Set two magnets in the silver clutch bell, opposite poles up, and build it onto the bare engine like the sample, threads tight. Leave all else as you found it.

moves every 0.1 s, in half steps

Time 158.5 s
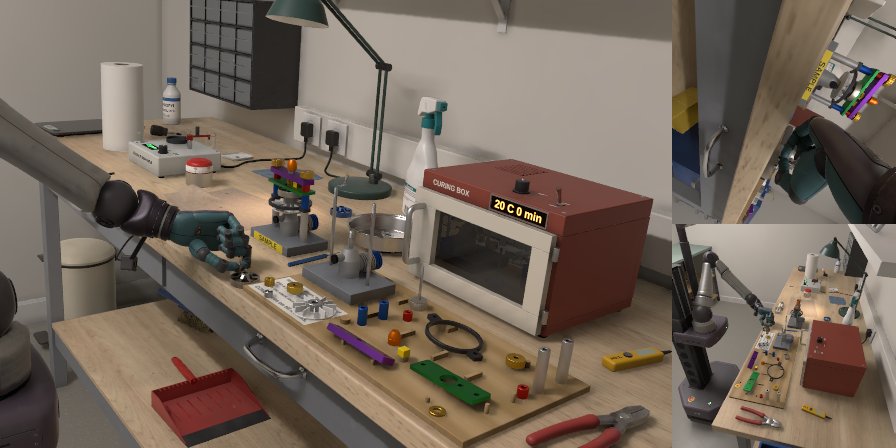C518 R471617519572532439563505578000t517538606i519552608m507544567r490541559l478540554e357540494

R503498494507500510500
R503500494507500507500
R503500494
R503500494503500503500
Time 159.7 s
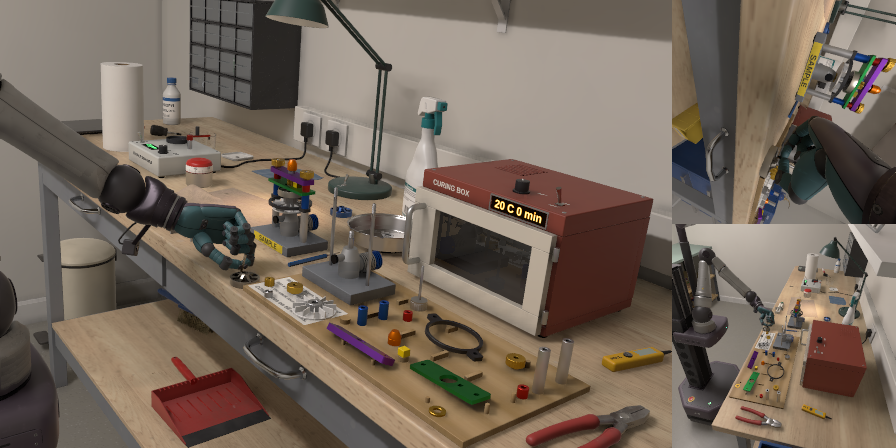C518 R473615518568546443562505578000t517538606i519552608m507544567r490541559l478540554e364533486

R509482508529500536500
R507484507529500533500
R506488505521500525500
hold
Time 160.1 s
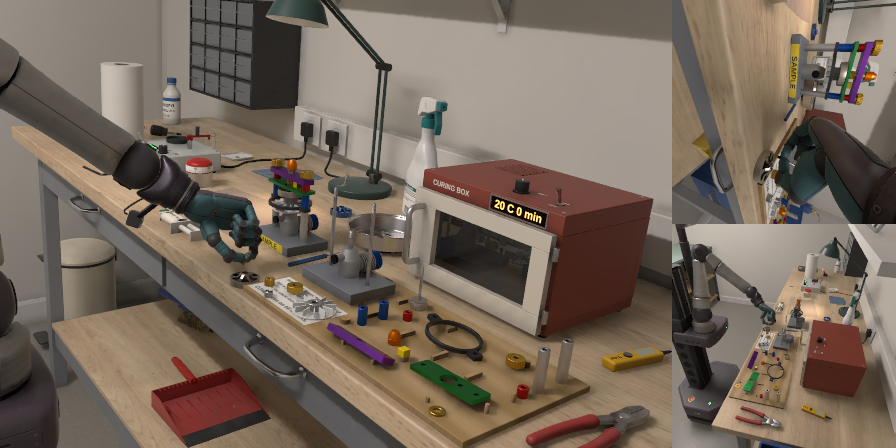C518 R474614520558565451562504579000t517538606i519552608m507544567r490541559l478540554e377524473

R500496500506500505500
hold
hold
hold
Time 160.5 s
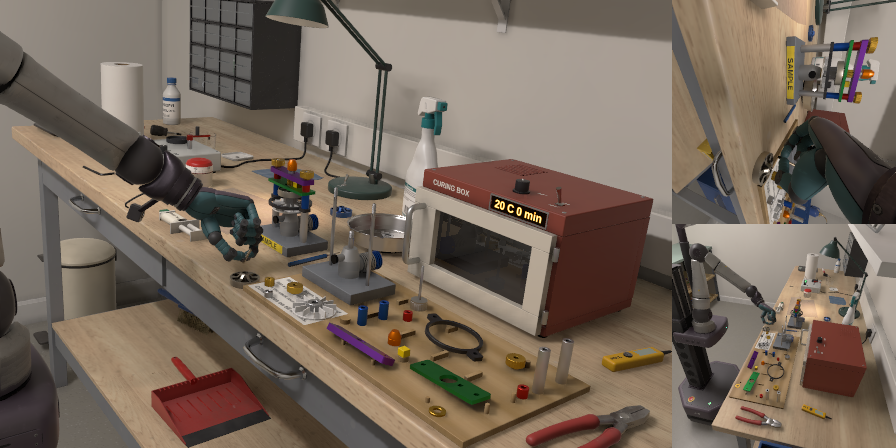C518 R473613520557567452562504579000t517538606i519552608m507544567r490541559l478540554e378524471

hold
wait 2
Ri501497498m500500501r500500501l501500501
hold
R503502497
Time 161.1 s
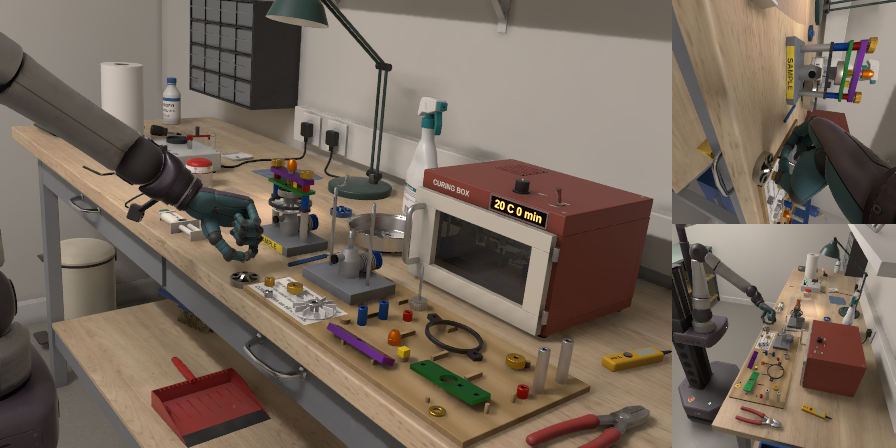C518 R473613520557567452562504579000t517538606i520552608m507544567r490541560l479540555e378524471

hold
hold
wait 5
R500498497
hold
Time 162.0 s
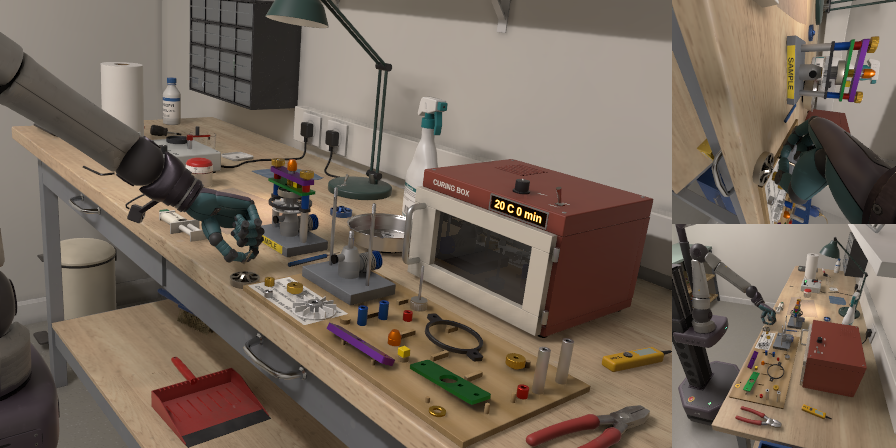C518 R474614520557567452562504579000t517538606i520552608m507544568r490541560l479540555e378524471

hold
hold
R495500506506500508500
R488502513515500517500
R481502523525502529500
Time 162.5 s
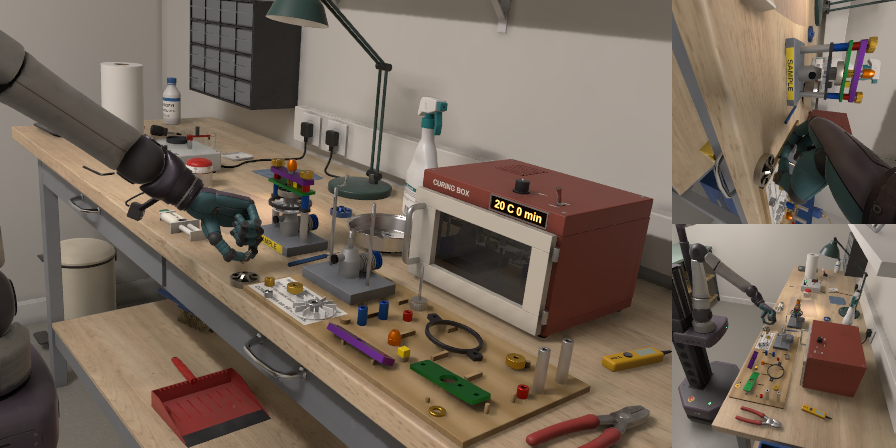C518 R473614521554570454562504579000t517538606i520552608m507544568r490541560l479540555e380523469

R476504532534502537500
R470504538538504544500
R469504542541504547500
R467504543543504548500
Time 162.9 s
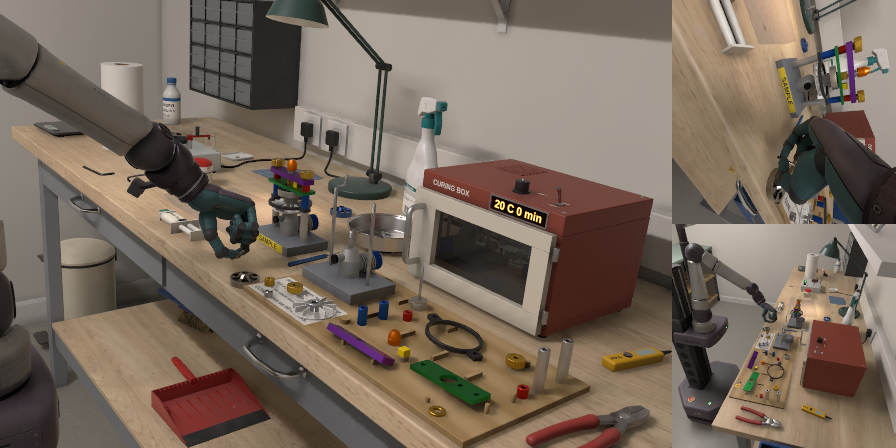C518 R468616527536588468562503578000t517538606i520552608m507544568r490541560l479540555e387521462

R469506542541504547500
R470504541541502544500
R472504539540504543500
R473506535537504540500
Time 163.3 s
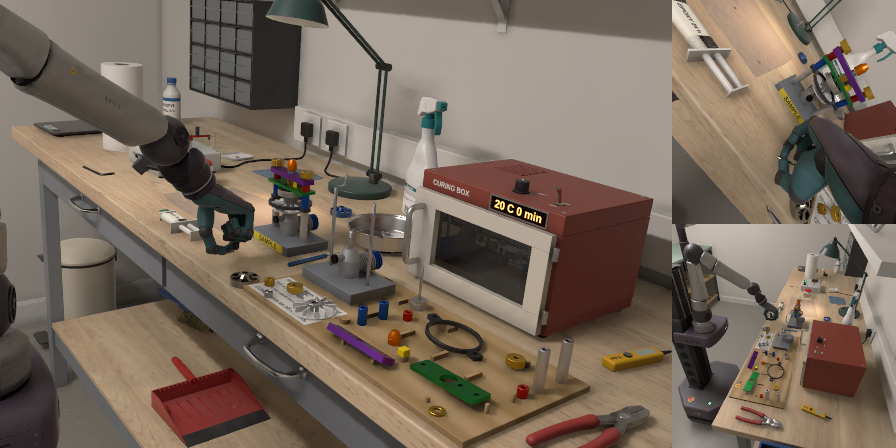C518 R462618535512599488563502578000t517538606i520552608m507544568r490541560l479540555e391520460

R476506532535504538500
R477508530534502534500
R480508528531502532500
R485508522523502525500
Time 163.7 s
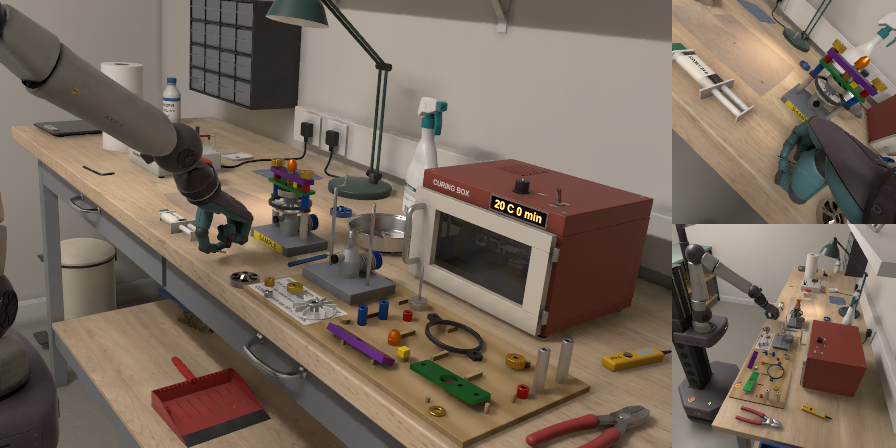C518 R457619541492600506564501577000t517538606i520552608m507544568r490541560l479540555e394521461

R489510514518502519500
R492514509
R494516503t500501500i500498499
R497514500i500499500
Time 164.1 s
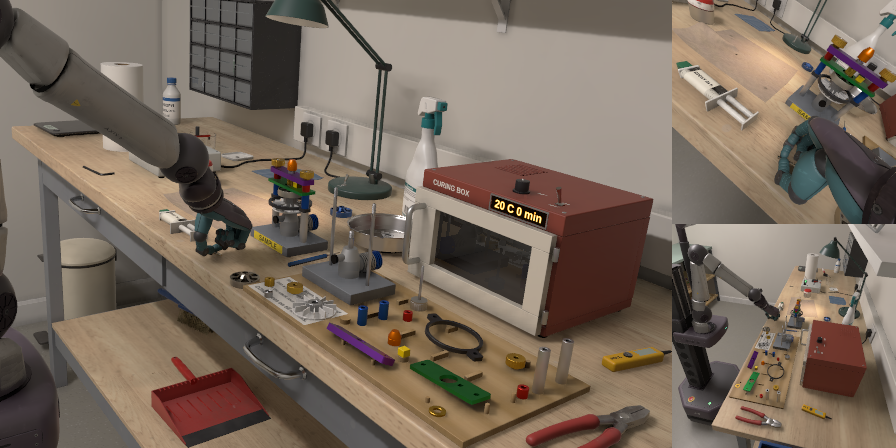C518 R456621543484598513565500576000t517538606i520552608m507544568r490541560l479540555e395521464

Rt500499500i500501500
Rt500497500i500503500
Rt500494500i500506500
Rt500491500i499511500m500500503r500500502l500500502
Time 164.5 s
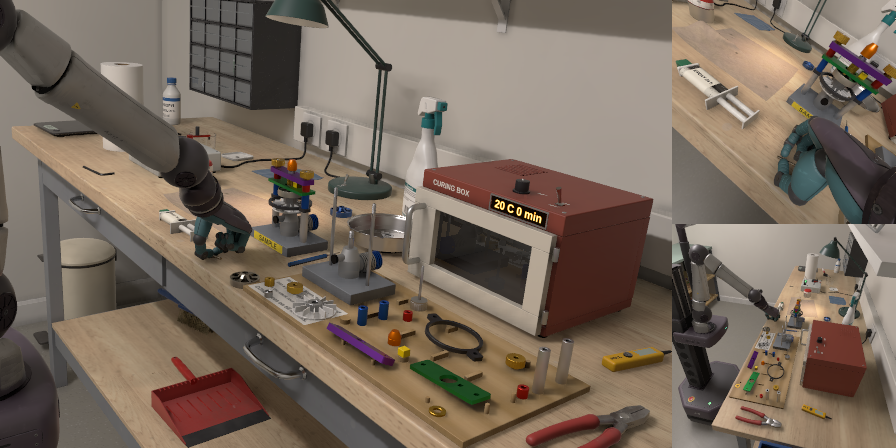C518 R456622543484598513565500576000t517535606i519555608m507544568r490541560l479540555e396521464

Rt500494501m500499505r500498503l500499503
Rt500499500i498505500m500500505r500498503
Rr500499503l500499502
Rm500500502l500500502
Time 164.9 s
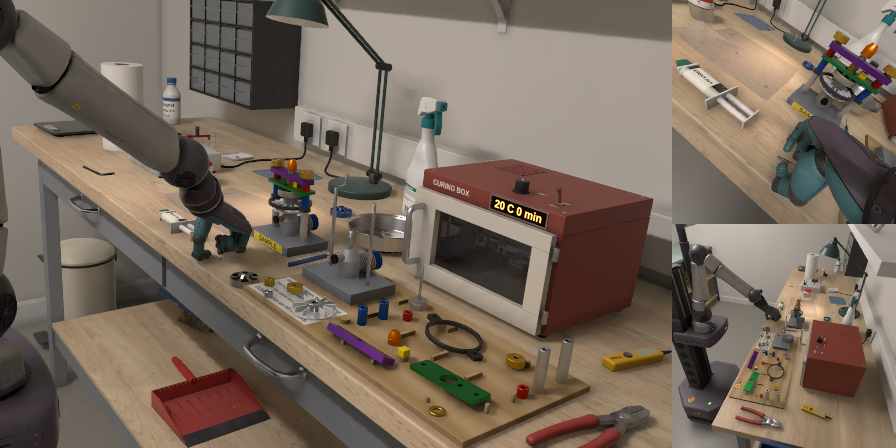C518 R456622543484598513565500576008t517531606i518563608m507544573r490540565l479539558e396521464

hold
Rr500501501
hold
hold
Ri500501499
hold
R500498500
hold
Ri500500501
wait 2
R500486497
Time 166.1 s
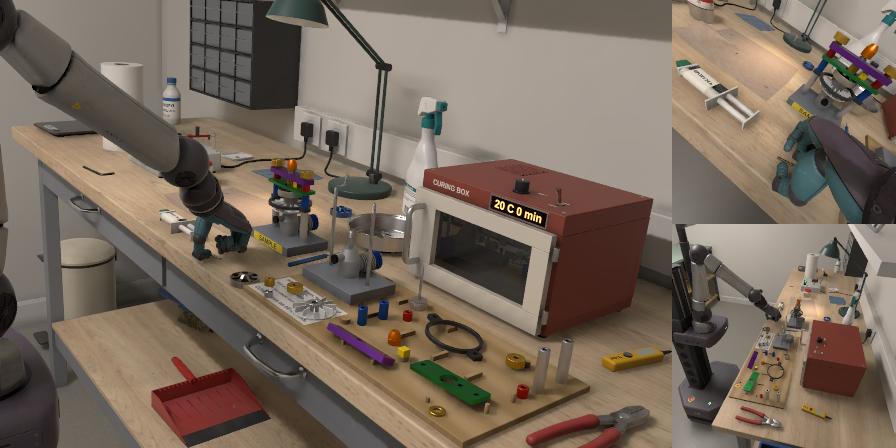C518 R456622543484598513565500576008t517531606i518564608m507543574r491541566l478539559e396521464

R498476496503500503500i500499500
R497468489510500512500t501503499i501497499m500500499r500500499l500500499
R495468482519498523500t500501500i500499500m499500500r499500500l501500500
R496472477524496528500t500502499i500498499
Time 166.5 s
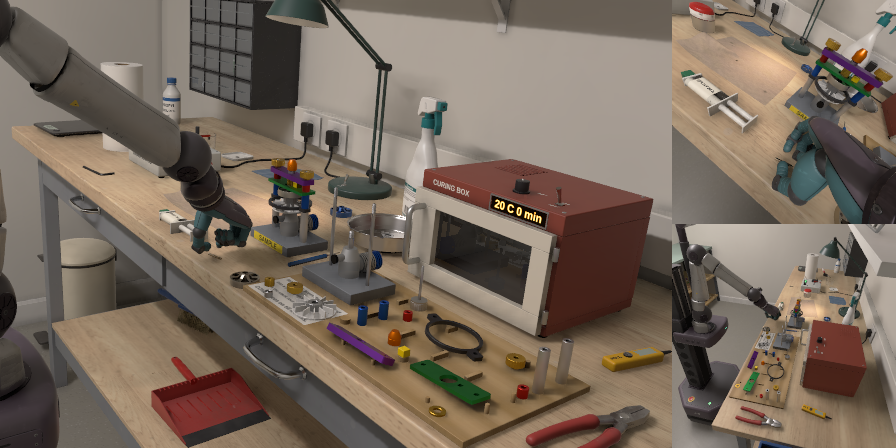C518 R455619542479596517565501576006t517532606i518562608m506543574r490541565l479539559e396521462

R497476480523496525500t500499500i499500500m500500501r500500501l500500501
R497482486518498516500t500501500i500498499m500500499r500500499l500500499
R498490493t501503499i501495498m500500497r500500497l500500497
hold
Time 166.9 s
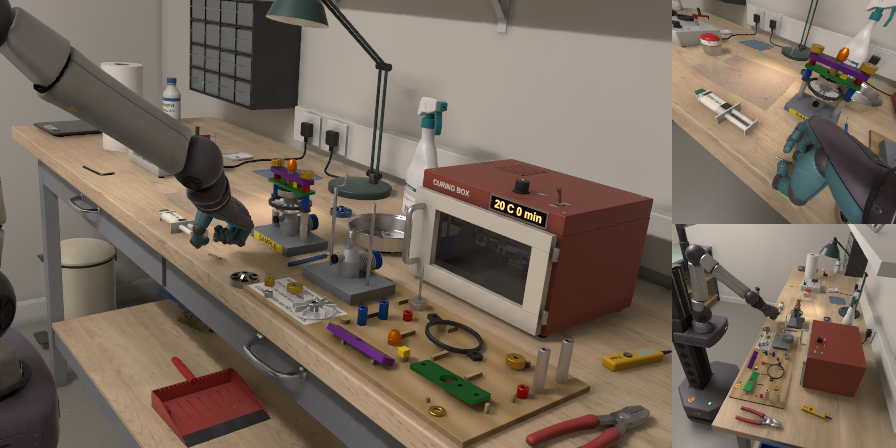C518 R454615541468591526563500577003t518533606i518560607m506543573r490540565l479539558e396520460

Rt500499501i500501501m500500502r500500502l500500501
Rm500500502r500500502
Rm500500502r500500502
hold
hold
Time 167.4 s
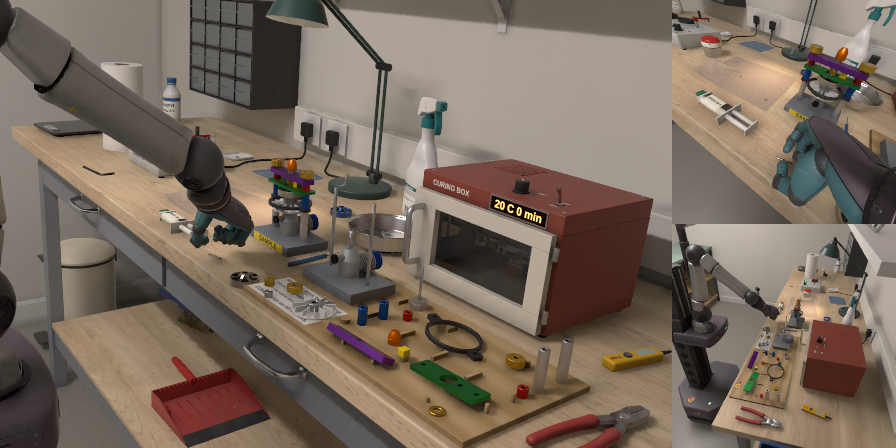C518 R454615541468591527563500577005t518533606i518561608m506543574r490540566l478539559e397520460

hold
R502512504
R505524510
R506532514
R506530511500502500500
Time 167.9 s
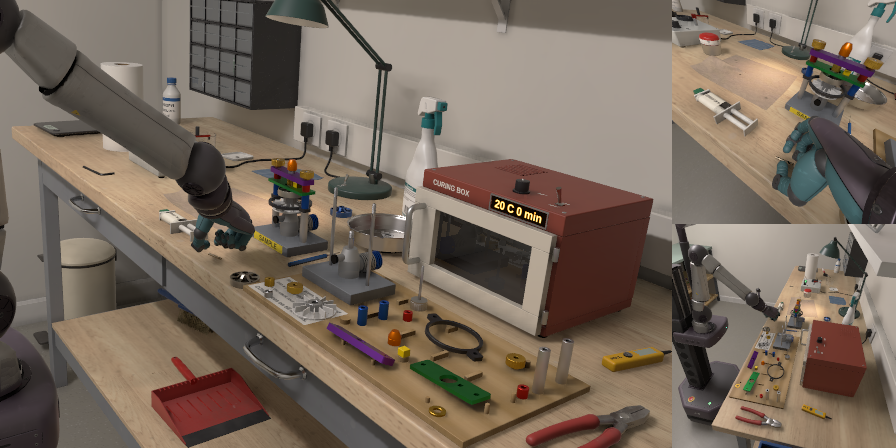C518 R455618542468591527563500577005t518533606i518561608m506543574r490540566l478539559e398521464

R503528506
R501524501
hold
hold
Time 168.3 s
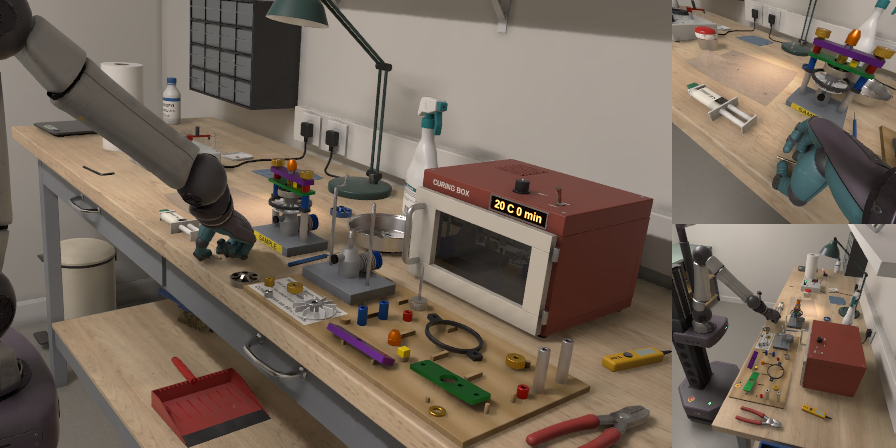C518 R455622543468591527564500577005t518533606i518561608m506543574r490540566l478539559e400522467

hold
Rt499505500i500495500
hold
Rt500504500
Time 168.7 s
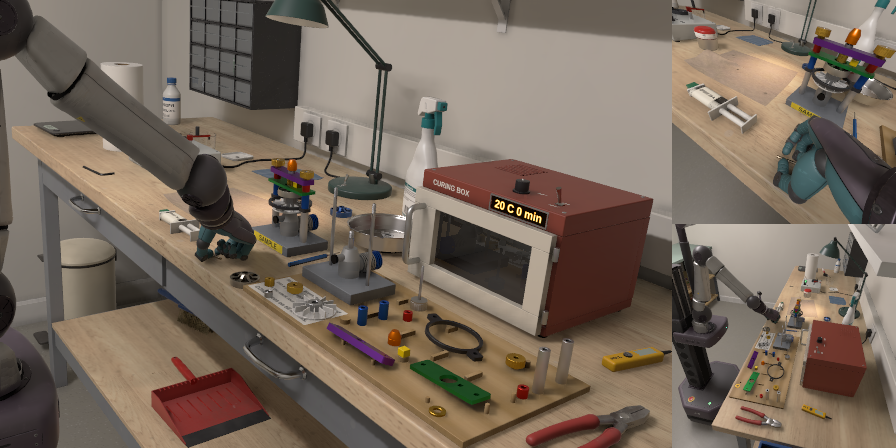C518 R455622543468591527564500577000t518536606i518558608m506543574r490540566l478539559e400522467

Ri501495500
hold
Rt500501500i501495500
Rt499502500i500497500
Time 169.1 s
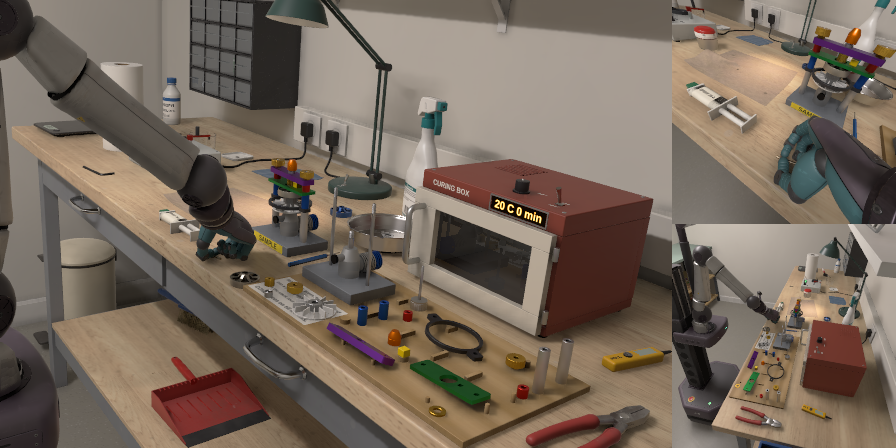C518 R455622543468591527564500577000t518538606i519552608m506543574r490540566l478539559e400522467

Rt500503500
Rt500501499i500498499
Rt500505497i501494496m500501498r500500498l501500498
Rt501509494i502490493m500500497r500500497
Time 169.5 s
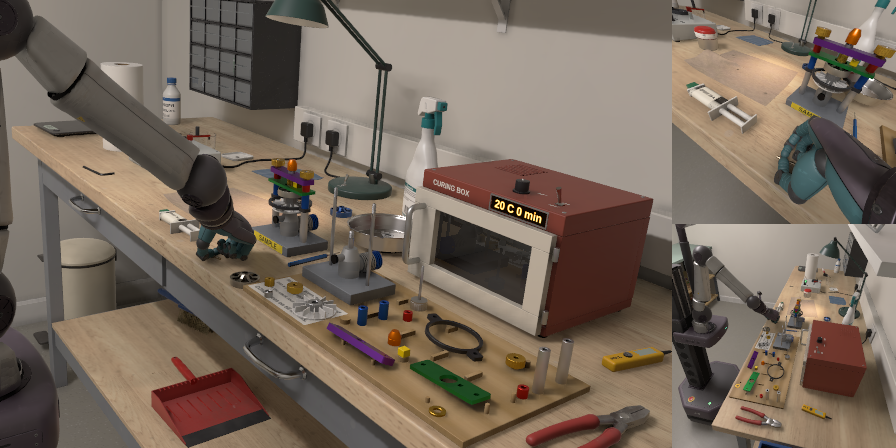C518 R455622543468591527564500577000t518538606i519552608m506543572r490540565l479539558e400522467

Rt501510494m500500497r500500497l501500497
Ri502489493m500500497r500500497
Rm500500497r500500497l501500498
Rm500500497r500500497l500500498
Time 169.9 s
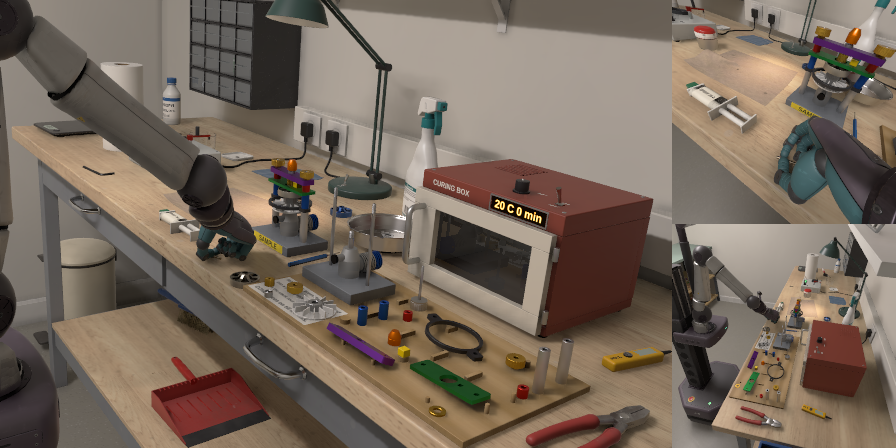C518 R455622543468591527564500577000t518538606i520552608m506543568r490540561l479539555e400522467

Rm500500497r500500497l500500498
hold
Rm500500497r500501497l500501498
hold
hold
